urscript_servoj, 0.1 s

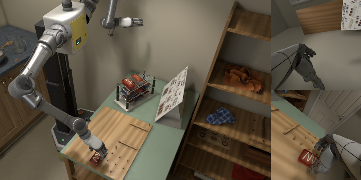R joints 3 82 -48 95 24 -20 71, 495 -616 86, 0 0 -100, 98 -19 0, 65, tips 12 10 134, 25 92 135, 6 92 135, -11 93 131. L joints 144 24 -128 139 -107 101 -73, 456 230 515, 31 88 -37, -92 18 -35, 104, tips 9 10 133, 25 -112 135, 6 -113 135, -11 -113 131. Torso joints 930. Camera 836 -1297 1245, -16 74 -66, 96 27 7
servoj([0.0605, 1.4394, -0.8350, 1.6646, 0.4154, -0.3557, 1.2379]) # right
rq_move(94) # right
set_thumb([0.012, 0.010, 0.134]) # right
set_index([0.025, 0.092, 0.135]) # right
set_middle([0.006, 0.092, 0.135]) # right
set_ring([-0.011, 0.093, 0.131]) # right
servoj([2.5091, 0.4226, -2.2412, 2.4294, -1.8732, 1.7625, -1.2675]) # left
rq_move(0) # left
set_thumb([0.009, 0.010, 0.133]) # left
set_index([0.025, -0.112, 0.135]) # left
set_middle([0.006, -0.113, 0.135]) # left
set_ring([-0.011, -0.113, 0.131]) # left
set_torso([0.930])

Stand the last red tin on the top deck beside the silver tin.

servoj([0.0687, 1.4251, -0.8450, 1.6486, 0.4165, -0.3469, 1.2239]) # right
set_ring([-0.012, 0.093, 0.131]) # right
servoj([2.5092, 0.4226, -2.2413, 2.4286, -1.8735, 1.7620, -1.2688]) # left
